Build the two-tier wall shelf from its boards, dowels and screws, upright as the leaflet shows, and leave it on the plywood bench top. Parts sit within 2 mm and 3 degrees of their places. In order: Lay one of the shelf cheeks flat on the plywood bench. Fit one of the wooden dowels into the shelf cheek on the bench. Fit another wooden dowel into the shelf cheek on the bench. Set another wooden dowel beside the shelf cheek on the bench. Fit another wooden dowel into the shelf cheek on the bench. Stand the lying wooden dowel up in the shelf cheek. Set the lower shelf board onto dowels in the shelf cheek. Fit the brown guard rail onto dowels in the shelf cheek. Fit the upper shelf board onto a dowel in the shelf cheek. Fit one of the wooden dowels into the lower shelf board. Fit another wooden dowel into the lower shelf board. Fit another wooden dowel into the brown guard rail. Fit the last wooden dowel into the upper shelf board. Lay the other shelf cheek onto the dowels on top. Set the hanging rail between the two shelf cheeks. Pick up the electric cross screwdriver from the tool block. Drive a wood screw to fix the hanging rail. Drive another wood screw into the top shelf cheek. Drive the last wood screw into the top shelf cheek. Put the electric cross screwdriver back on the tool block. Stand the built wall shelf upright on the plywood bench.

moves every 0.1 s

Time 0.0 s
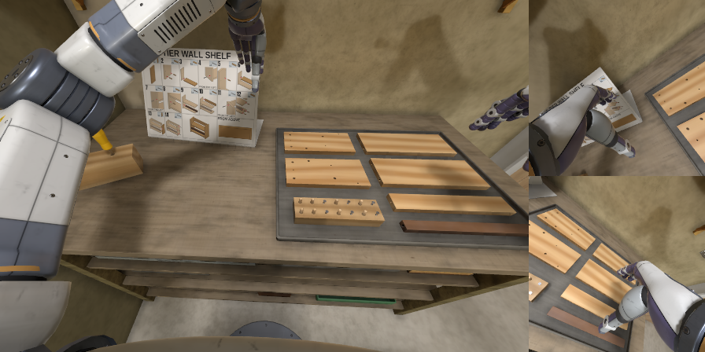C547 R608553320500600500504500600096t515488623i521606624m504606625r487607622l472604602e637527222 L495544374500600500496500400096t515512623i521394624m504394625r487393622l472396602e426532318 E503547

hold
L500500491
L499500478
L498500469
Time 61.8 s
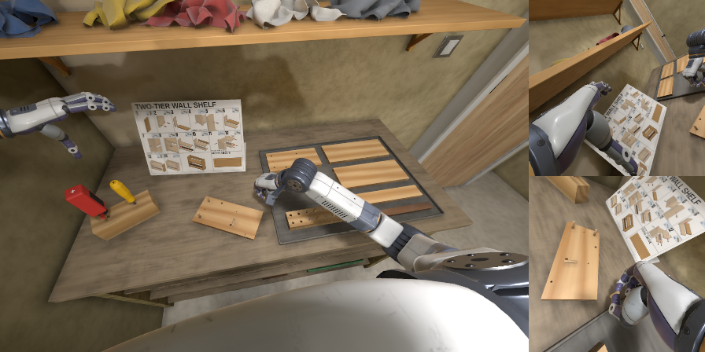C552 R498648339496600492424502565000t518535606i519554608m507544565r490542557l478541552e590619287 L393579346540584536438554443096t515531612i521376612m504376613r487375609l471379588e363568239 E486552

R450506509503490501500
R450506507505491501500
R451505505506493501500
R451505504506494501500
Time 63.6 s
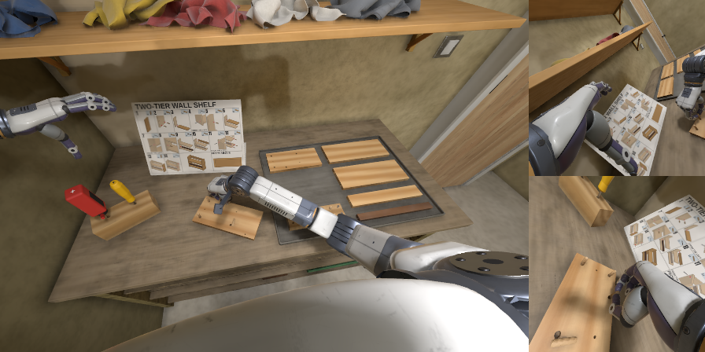C552 R458658343494600503414493550000t518535606i519554608m507544565r490542557l478541552e556623296 L393579346540584536438554443096t515531612i521376612m504376613r487375609l471379588e363568239 E486552

R501508502495500502500
R500507501
hold
hold
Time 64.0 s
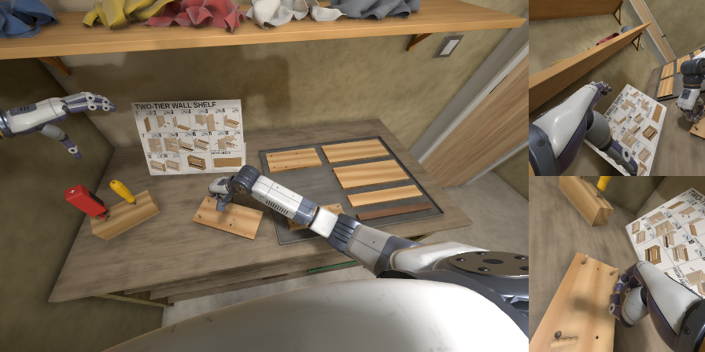C552 R458660344492600499414494550000t518535606i519554607m507544565r490542557l478541552e556623296 L393579346540584536438554443096t515531612i521376612m504376613r487375609l471379588e363568239 E486552

hold
hold
Rt500502499i500498499
Rt500500499i500499500
Rt500498500i500502500
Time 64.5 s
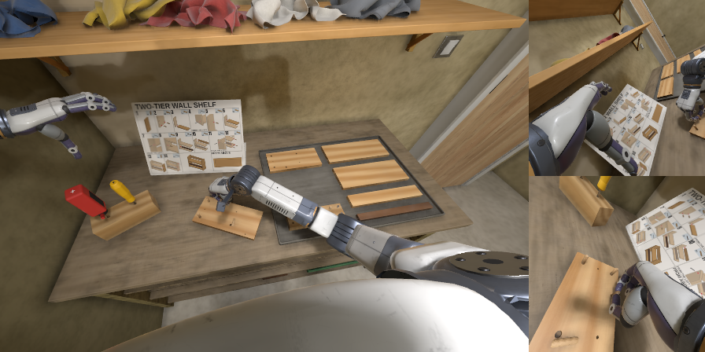C552 R458660343492600499414494550000t517535606i519554608m507544565r490542557l478541552e556623296 L393579346540584536438554443096t515531612i521376612m504376613r487375609l471379588e363568239 E486552

Rt500495501i500504500
Rt500492502i499510499m500500502r500500502l500500502
Rt500495500i499509500m500499506l501498503
Rt500500499m500499507r500497504l500499502
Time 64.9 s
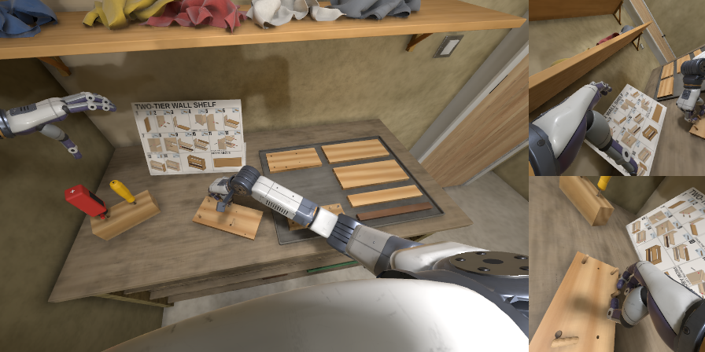C552 R458661343492600499414494550011t517528607i518564607m507543569r490542559l479540555e556624296 L393579346540584536438554443096t515531612i521376612m504376613r487375609l471379588e363568239 E486552

Rt500502499m500500506r500497504l501498503
R500494500i499500500m500500504r500498504l501498503
R500484500
R502475499503499500500r500500502l500500502
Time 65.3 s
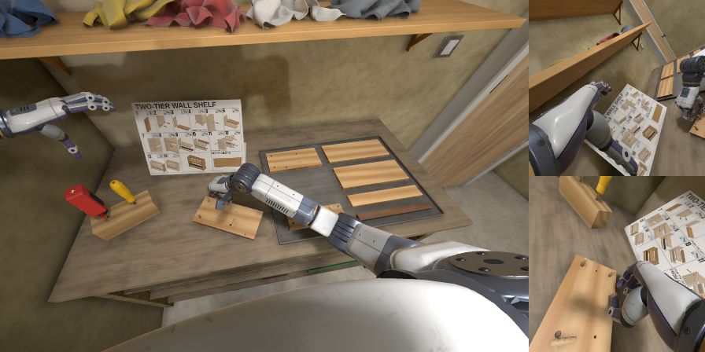C552 R459657343492600499414494550009t517530606i518565607m507543574r491539564l479538558e557623296 L393579346540584536438554443096t515531612i521376612m504376613r487375609l471379588e363568238 E486552

R506471497507496498500
R510477494511494496500r500500502
R511490492514492495500r500501501l500501501
R512501490516491495500
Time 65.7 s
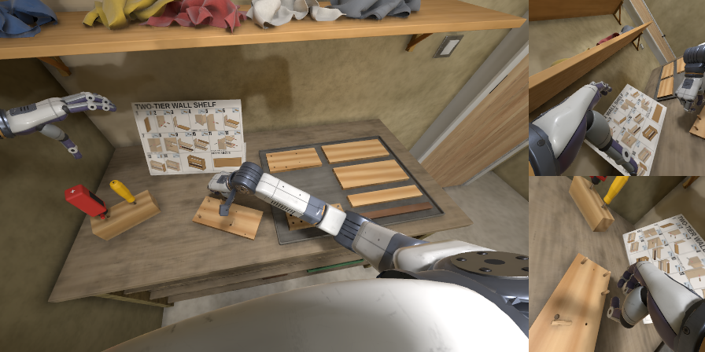C552 R463649341497599516409490540009t517530606i518565607m507543574r491540565l479539559e561622298 L393579346540584536438554443096t515531612i521376612m504376613r487375609l471379588e363568239 E486552

R512504490516491495500r499501501
R511504488516492494500
R509504487516493494500
R508503485517494494500
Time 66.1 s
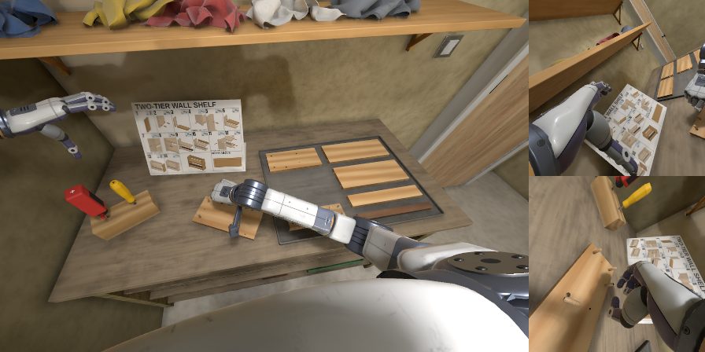C552 R467651337501592539404490528009t517530606i518565607m507543574r490540566l479539560e568623295 L393579346540584536438554443096t515531612i521376612m504376613r487375609l471379588e363568238 E486552

R507503483517495494500
R506502482517495493500
R505501482517495493500
R504500482518496493500
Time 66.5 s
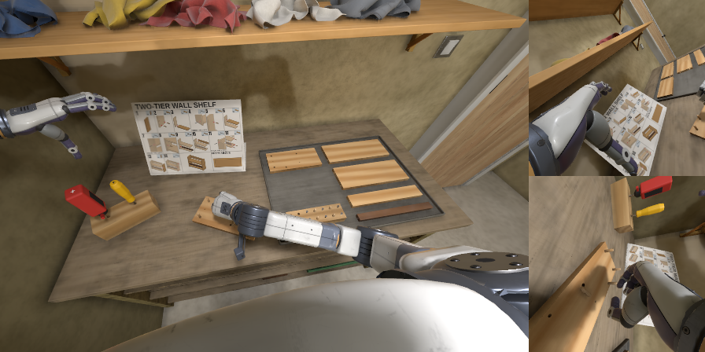C552 R470651331506580560402493518009t517530606i518565607m507543574r490540566l479539560e571625290 L393579346540584536438554443096t515531612i521376612m504376613r487375609l471379588e363568239 E486552

R504500481517497493500
R503503482517497493500
R503507484516498493500e501504488
R502514487511498494500
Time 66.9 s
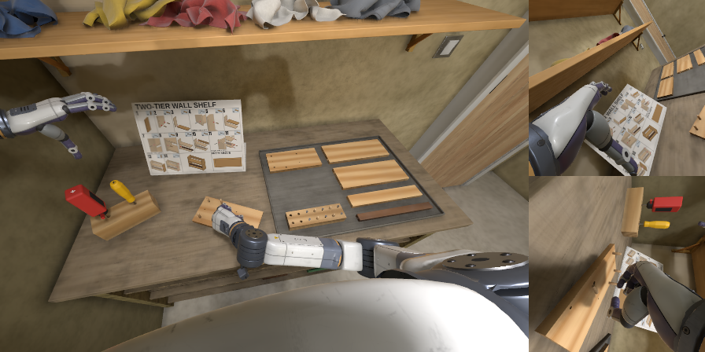C552 R471652324510562577401499514009t517530606i518565607m507543574r490540566l479539560e572628284 L393580346540584536438554443096t515531612i521376612m504376613r487375609l471379588e363568239 E486552

R501519493506499497500
R501518498
hold
hold
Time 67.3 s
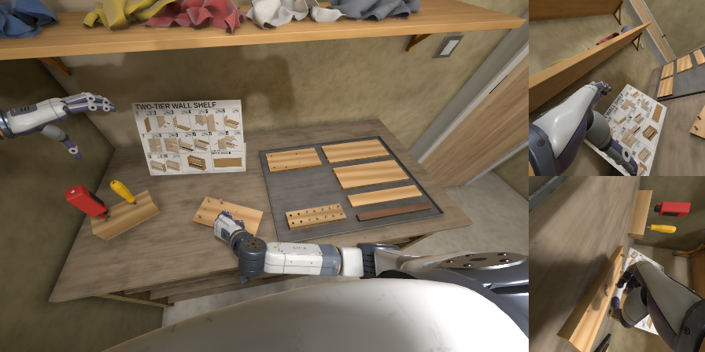C552 R472657323511560579401500513009t517530606i518565607m507543574r490540566l479539560e573629281 L393580346540584536438554443096t515531612i521376612m504376613r487375609l471379588e363568238 E486552

hold
R500504501
R500509500
R500511500
R500510500
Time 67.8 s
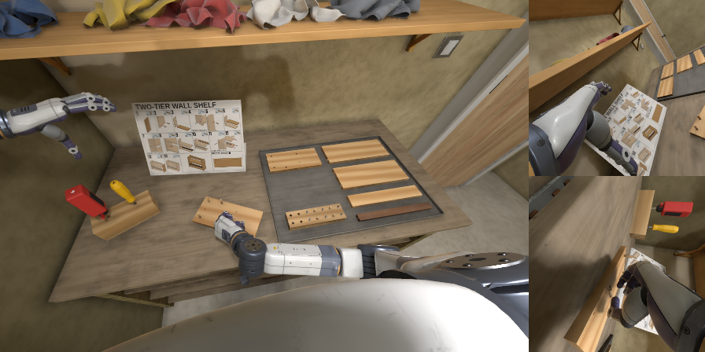C552 R472660323511560579401500513009t517530606i518565607m507543574r490540566l479539560e573629280 L393580346540584536438554443096t515531612i521376612m504376613r487375609l471379588e363568238 E486552

R501509500
R501509500499500500500
hold
hold
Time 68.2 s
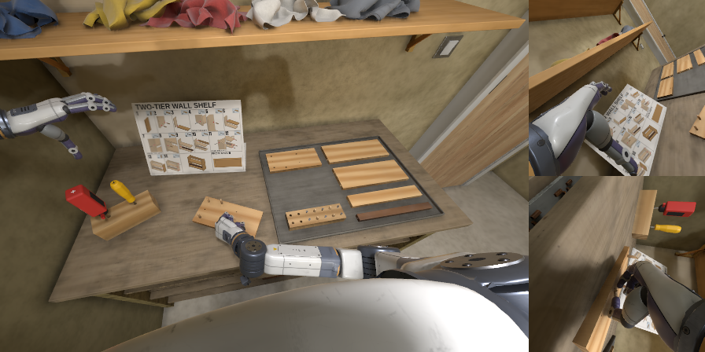C552 R472662324510560579401500513009t517530606i518564607m507543574r490540566l479539560e573629280 L393580347540584536438554443096t515531612i521376612m504376613r487375609l471379588e363568239 E486552

hold
Rt501504501i500496501
hold
Ri500496501
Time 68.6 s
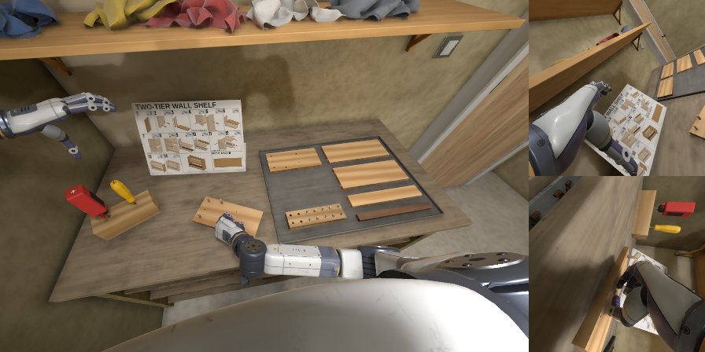C552 R472662324510560579401499513005t517533606i518563608m507543574r490540566l479539560e573629280 L393580347540584536438554443096t515531612i521376612m504376613r487375609l471379588e363568239 E486552

R501504500t501503500i501495500
Ri501494500
hold
Rt501497500i501494499
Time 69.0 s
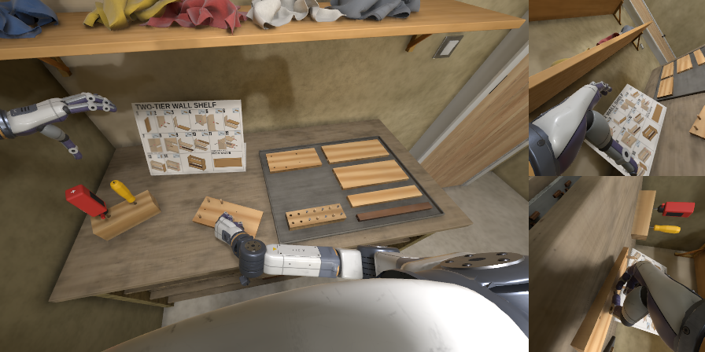C552 R471662324510560579401499513001t517535606i518560609m507543574r490540566l479539560e573629280 L393580347540584536438554443096t515531612i521376612m504376613r487375609l471379588e363568239 E486552

Ri501494499
Ri501494499
Ri501494499
hold
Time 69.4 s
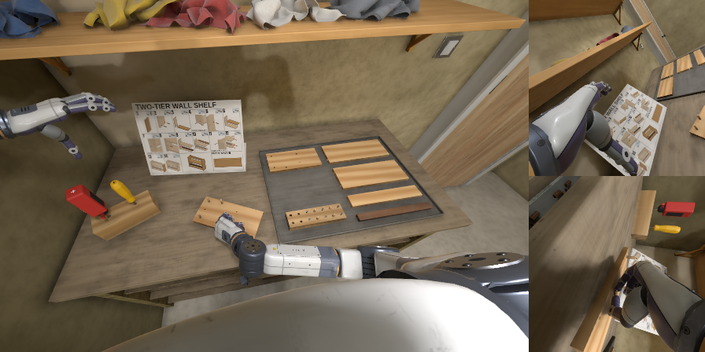C552 R471662324510560579401499513002t517532606i519556608m507543574r490540566l479539560e573629280 L393580347540584536438554443096t515531612i521376612m504376613r487375609l471379588e363568239 E486552

Ri501495499
Rt500502500i500498499r500500499
Rt501504499i501496498m500500497r500500497l500500497
R503504500l501500497
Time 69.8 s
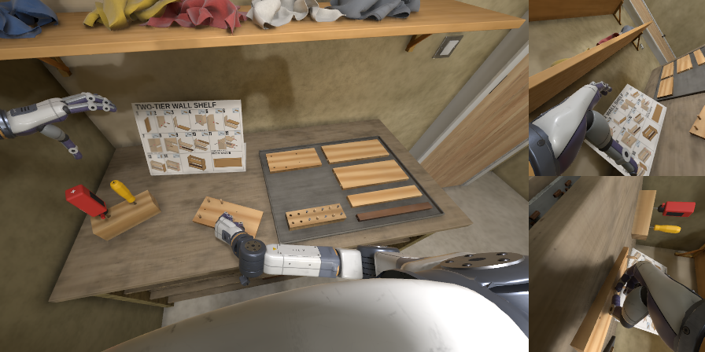C552 R471662324510560579401499513000t517534606i519554607m507543572r490540564l478540558e573629280 L393580347540584536438554443096t515531612i521376612m504376613r487375609l471379588e363568239 E486552

R503501500t501503499m500500497r500500497
R502498500t500503499m500500497r500500497l501501498
R501495500i500497499m500500497l500500498
R500491500m500500497r500500497l500500498
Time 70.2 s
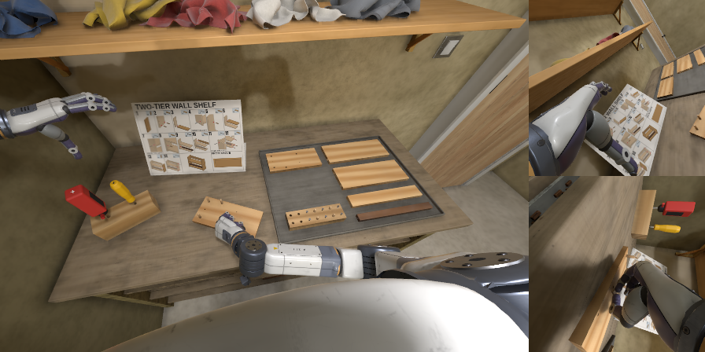C552 R472661323511561579401500513000t517535606i519553607m507543568r490540561l479540555e573629280 L393580346540584536438554443096t515531612i521376612m504376613r487375609l471379588e363568238 E486552

R500489500t500501500i500498500r500501498l500500498
R500488500m500501499
R500487500t500502499i500498499
R500488500t500503499i500497499m500500501l500500501
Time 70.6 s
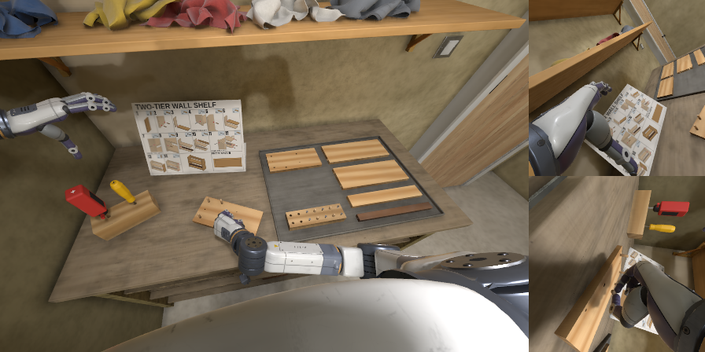C552 R472656323510561579401500513000t517535606i519553608m507544567r490541559l478540554e573629281 L393580346540584536438554443096t515531612i521376612m504376613r487375609l471379588e363568238 E486552

R500492500
hold
hold
hold
R500500501497500502500
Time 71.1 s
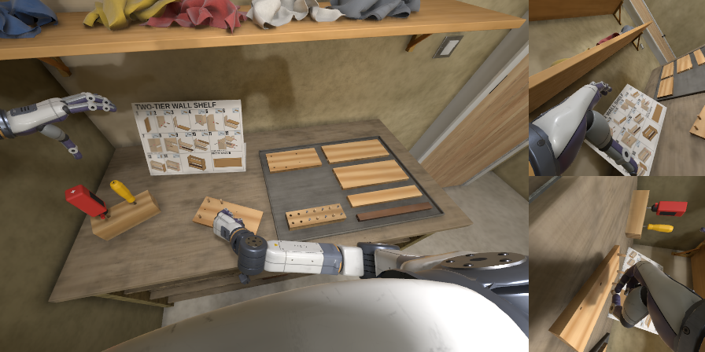C552 R472654323510561579401500513000t517535606i519553608m507543568r490541560l478540555e573629281 L393580346540584536438554443096t515531612i521376612m504376613r487375609l471379588e363568238 E486552

R501499502493500504500
R501498503488501506500e506495509
R501498503485501508500
R501498503483501509500
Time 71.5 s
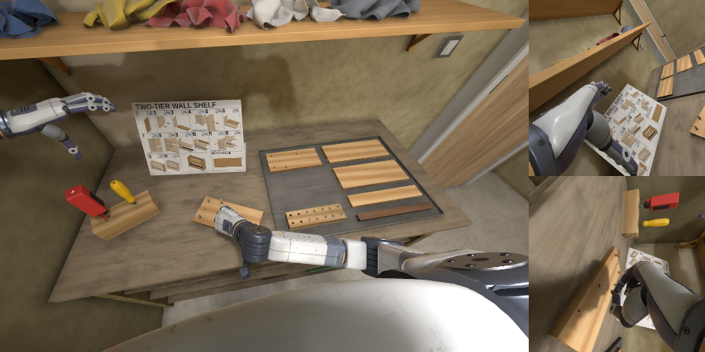C552 R472654324505574567401493515000t517535606i519552608m507543568r490541560l478540555e575627284 L393580346540584536438554443096t515531612i521376612m504376613r487375609l471379588e363568238 E486552

R502498503483501509500
R502497503483501509500
R502498503483501508500
R501499503483501508500
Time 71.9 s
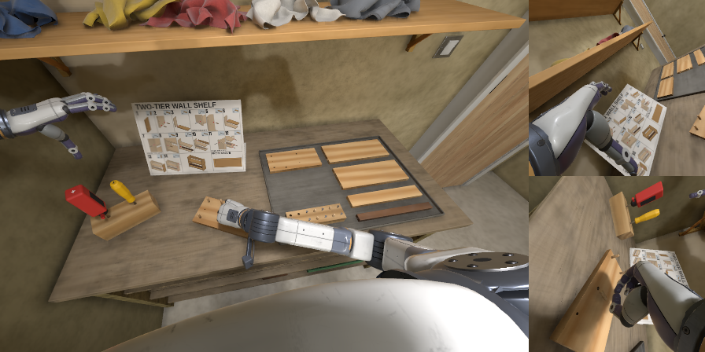C552 R472654324496589546403485519000t517537606i519551607m507543568r490541560l478540555e579624287 L393580346540584536438554443096t515531612i521376612m504376613r487375609l471379588e363568239 E486552

R501499503483502508500t500502499i500498499r500500501l501500500
R501499503483503508500
R501499503482503507500i500498499
R501499503482503507500t500502500i500497499m500501500r500500499
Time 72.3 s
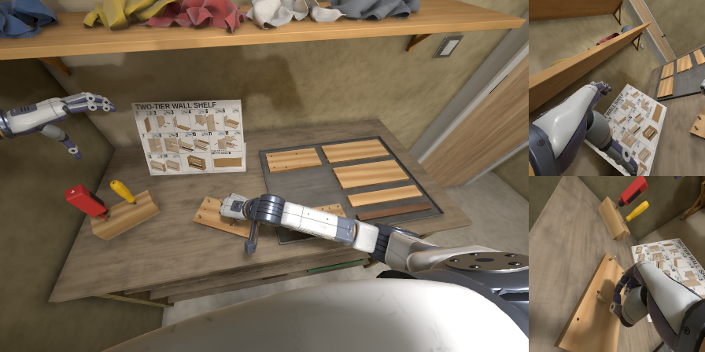C552 R472654324487596523406481527000t517538605i519550607m507543568r490541560l479540555e581622290 L393580346540584536438554443096t515531612i521376612m504376613r487375609l471379588e363568239 E486552

R500499503484503506500t501503499m500501499r500501499l500500499
R500500502490502504500t501504499i501497498m500501498r500501498l500501498
Rt500502499i500499499
Rm499500500r499500500l501500500
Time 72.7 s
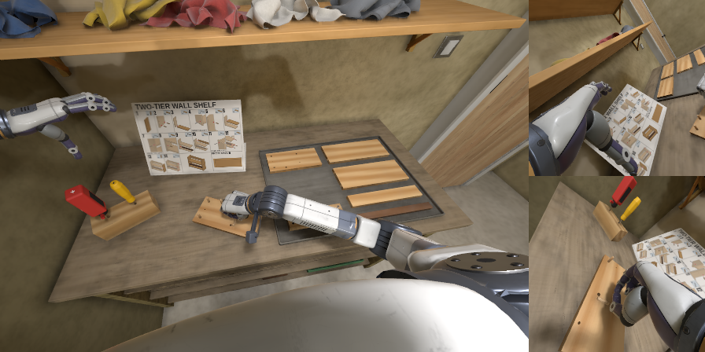C552 R472654325483598512407480532000t517539606i519550607m507544566r490542559l478541553e582620292 L393580346540584536438554443096t515531612i521376612m504376613r487375609l471379588e363568238 E486552

Rr500500501
R500501500499500499500t501500500i500501500m500500502r500500502l500500502
R500502501497499498500t500496501i499508500m500499505r500500503l501499504
R500504501494499497500t500492501i498513500m500500504r500498506l500500503
R501506501492498497500t500492502m500501504l500500503
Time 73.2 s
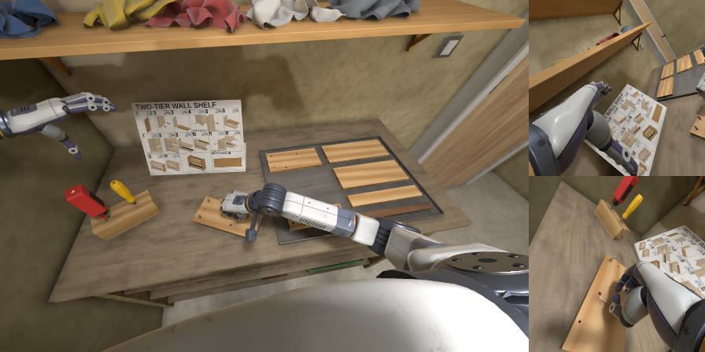C552 R472654325485598509407483532000t518536606i519555607m506544570r490542562l479540556e581620294 L393580346540584536438554443096t515531612i521376612m504376613r487375609l471379588e363568239 E486552

R501507501491498496500t500495500m500500502l500500502
R501507502491498496500m500500502
R500507501491498496500i500501500
R500507501491498496500m500500502l500499501
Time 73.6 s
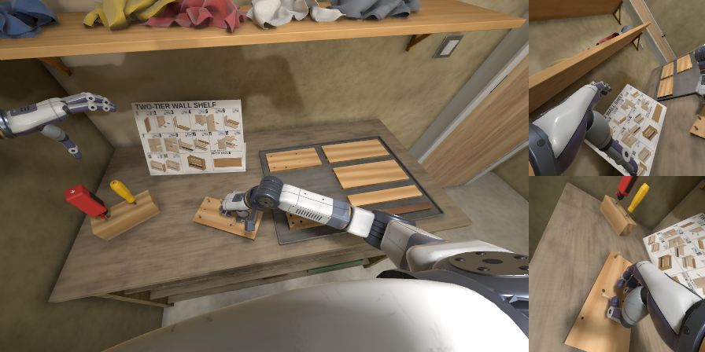C552 R473658325491599494405493531009t517530606i518564607m506544573r490540566l479540559e579618298 L393580346540584536438554443096t515531612i521376612m504376613r487375609l471379588e363568238 E486552

R500506501492498496500
R501504501494499497500
hold
R500501500
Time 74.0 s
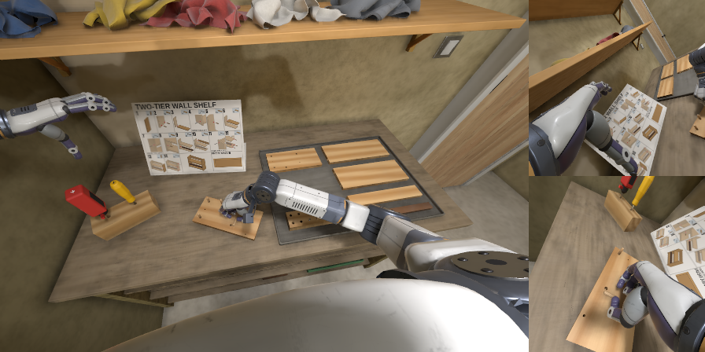C552 R473660324495599485404500529009t517530606i518564608m506544574r490540566l478539559e577617300 L393580346540584536438554443096t515531612i521376612m504376613r487375609l471379588e363568238 E486552

R500500500500500500500
hold
hold
R500504501
R500507501500499500500
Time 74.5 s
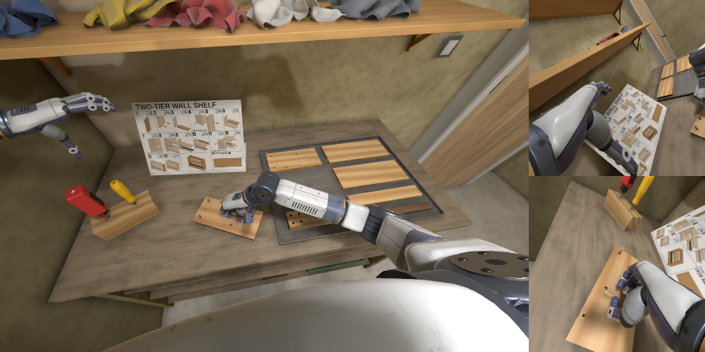C552 R473661325495599485404500529009t517530606i518564608m506544574r490540566l478539559e577617300 L393580346540584536438554443096t515531612i521376612m504376613r487375609l471379588e363568238 E486552

R500509500
R501508501499499499500
R501508500
R500508501500499500500
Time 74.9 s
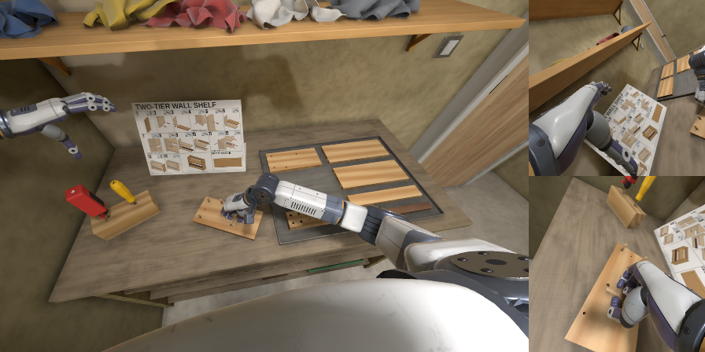C552 R474664325496599484404501528009t517530606i518564607m506544574r490540566l478539559e576617300 L393580346540584536438554443096t515531612i521376612m504376613r487375609l471379588e363568238 E486552

R500505500500499500500
R501503500
Ri500500501
Rt500499501
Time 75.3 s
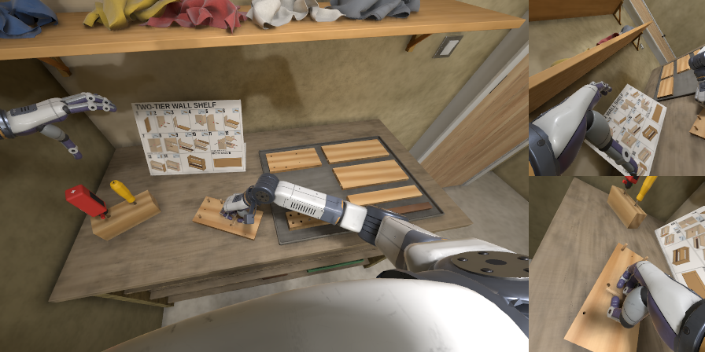C552 R473664325496599484404500527009t518530606i518564607m506544574r490540566l478539559e576617300 L393580347540584536438554443096t515531612i521376612m504376613r487375609l471379588e363568239 E486552

hold
Rt500504501i500496501
hold
Ri501495500
